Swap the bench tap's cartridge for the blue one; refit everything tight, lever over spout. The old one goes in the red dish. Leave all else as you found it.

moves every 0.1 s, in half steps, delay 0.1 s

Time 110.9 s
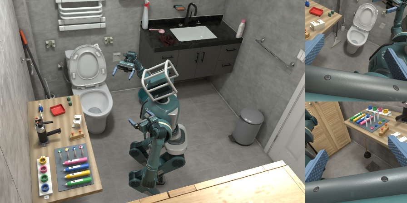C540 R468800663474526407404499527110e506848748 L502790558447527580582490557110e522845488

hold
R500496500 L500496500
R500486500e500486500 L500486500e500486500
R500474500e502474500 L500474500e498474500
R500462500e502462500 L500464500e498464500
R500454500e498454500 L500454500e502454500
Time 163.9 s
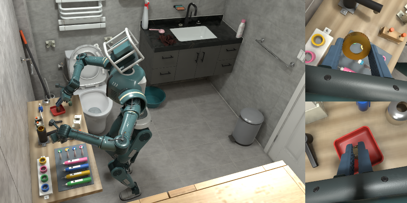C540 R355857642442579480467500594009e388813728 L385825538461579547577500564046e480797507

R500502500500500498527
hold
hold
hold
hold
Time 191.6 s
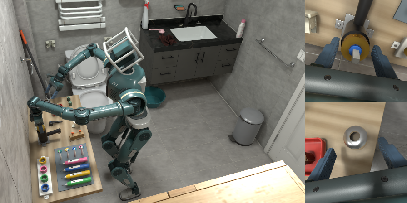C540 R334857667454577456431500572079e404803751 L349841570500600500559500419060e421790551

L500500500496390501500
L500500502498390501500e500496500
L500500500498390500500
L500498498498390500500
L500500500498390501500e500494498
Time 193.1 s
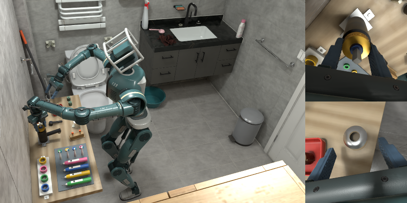C540 R334857667454577456431500572079e404803751 L349841570500600500555500583047e422790551

hold
L502500500502544499500
L500500500502586499500e499494504
L501500502504602499500
L501500502505608497500
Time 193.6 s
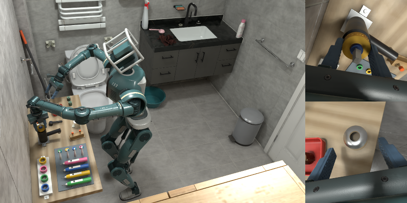C540 R334857667454577456431500572079e404804751 L349841570499600499589501546047e422790551

L501500502505612497500
L501500502505610497500
L503500503503610495500e499498506
L503500503503610495500
L504500501503610497500
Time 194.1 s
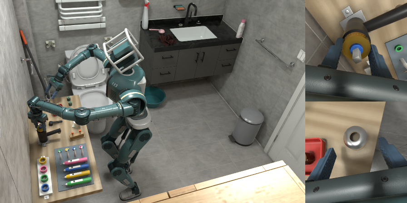C540 R334857667454577456431500572079e404803751 L348841570498600500584501446047e422790551

L504500501503610497500
L506500501503612497500e500496502
L506500501503612497500
L506500501503610497500
L506500500505610497500
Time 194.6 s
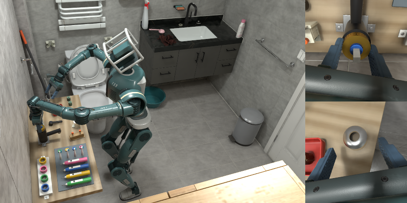C540 R334857667454577456431500572079e404804751 L348841570499600499496499400047e421790551

L506500500505610497500
L506500500505610495500e500498502
L506500500505610495500
L505500497505610495500
L505500497505610495500
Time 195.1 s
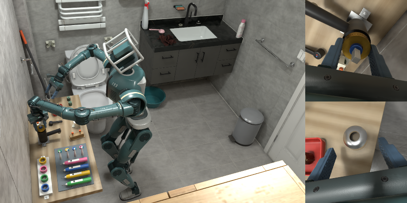C540 R334857667454577456431500572079e404804751 L348841570498600499412498453047e422791551

L505500497503612495500
L505500497503610495500e497496505
L503500497501608494500
L503500497501606496500
L503500497501596496500
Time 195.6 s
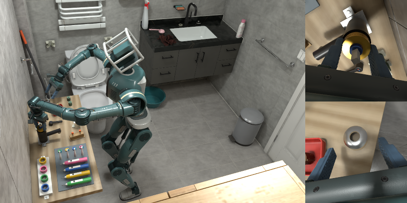C540 R334857667454577456431500572079e404803751 L349841570498600501415498552046e422791550

L503500497501558496500
L500500498499520498514
hold
L500500498
hold
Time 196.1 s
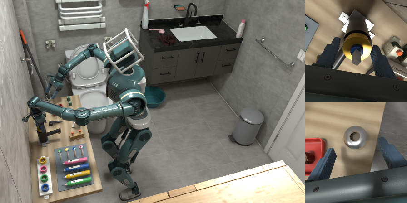C540 R334857667454577456431500572079e404803751 L349841570500600500431500572060e422792551

hold
hold
L500500500500468500500
Re500502500 L500500500498436500500e500494500
L500500500498412500500
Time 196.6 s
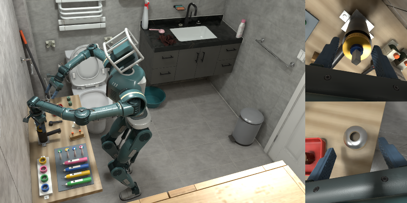C540 R334857667454577456431500572079e404804751 L349841570500600500416500554060e421791551

L500498502498398501500
L500500500496390501500
Re498500500 L500500500496390499500e500496500
L500502500498388500500
L500500500498390501500
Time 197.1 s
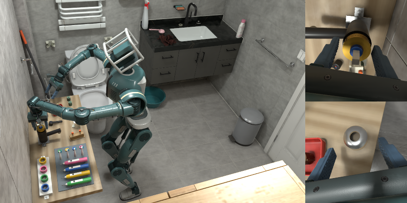C540 R334857667454577456431500572079e404804751 L349841570500600500409500458060e421791551

L502500499496390501500
L500500500496390499500e501494502
L500500502498390500500
L500500502498390501500
L500502498498390501500
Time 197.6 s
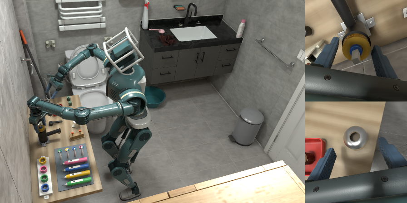C540 R334857667454577456431500572079e404803751 L349841570500600500491500400060e421791551

Re500502500 L500500500498390501500e500496500
L500500500496390499500
L500498500496390499500
L500498500498390501500
L500500500498390501500e503496497
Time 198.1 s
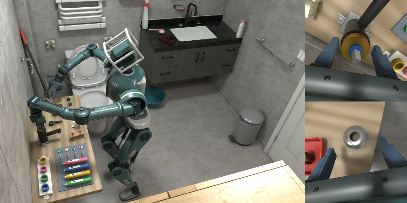C540 R334857667454577456431500572079e404803751 L349841570500600500581500442060e421791551

L500500500498388501500
L500500500496390499500
L500502500498390500500e500496502
L500500500498394501500
L500498500496404501500
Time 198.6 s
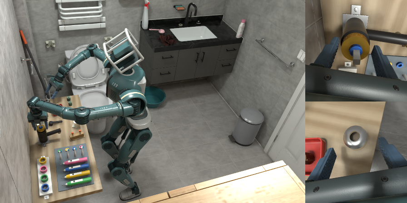C540 R334857667454577456431500572079e404804751 L349841570500600500591500540060e422790551

L500498500498422500460
L500502500500454500460
L500502500500482500460
L500500500500496500460
L502500500500500500490
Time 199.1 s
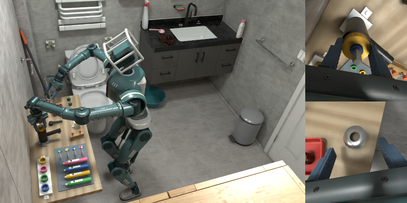C540 R334857667454577456431500572079e404804751 L349841570500600500569500572046e421790551

L502500500500502500490
L502500500500502500490
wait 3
R497506497 L502500500500532500500
R494512492 L502500500500566500500
R489522487 L502500500502592499500e500494502
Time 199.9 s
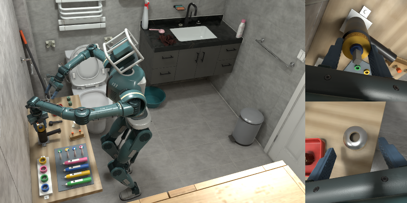C540 R334858666454577456431500572079e403804750 L349841570500600500584500554046e421791551

R484528483 L502500500504604499500
R482532481 L502500500504610499500
R484532482 L502500500505612497500
R485526484 L504500501505614497500
R488520489 L504500501503612497500e500498502
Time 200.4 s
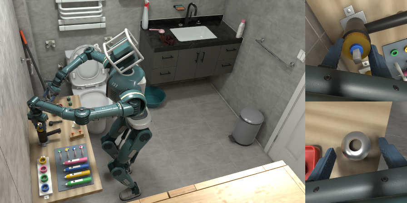C540 R329866661454577456431500572079e399809744 L348841570499600500590501457046e422791551

R492514492 L504500501503612497500
R497506497 L504500501503612497500
R500502500 L504500501503612497500
L504500501505612497500e502498500
L506500500505612497500
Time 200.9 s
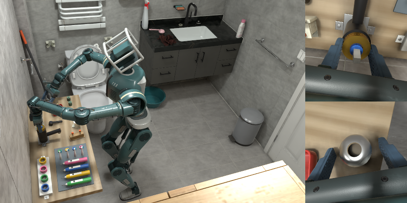C540 R328868660454577456431500572079e398809743 L348841570499600499508499400046e421791552

L506500500505612497500
L504500499505610497500
L504500499505610495500
Re500500500 L505500497505610495500e500496500
L505500497505612495500
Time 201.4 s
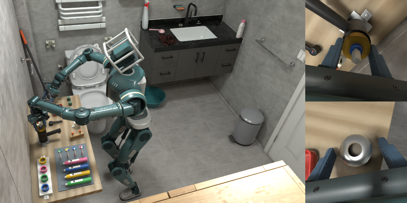C540 R328868660454577456431500572079e398809743 L348841570498600499418498443046e422791551

L505500497505610495500
L505500497505610495500
L503500497503610495500
Re500502500 L503500497501608494500e496496507
L503500497501600496500
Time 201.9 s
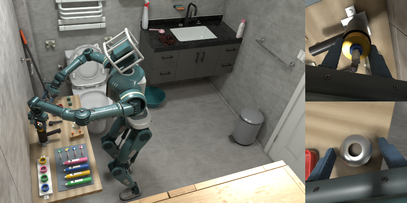C540 R328868660454577456431500572079e398810743 L349841570499600500408499539047e422791551

L502500499501584496500
L504500499500552498500
hold
hold
hold
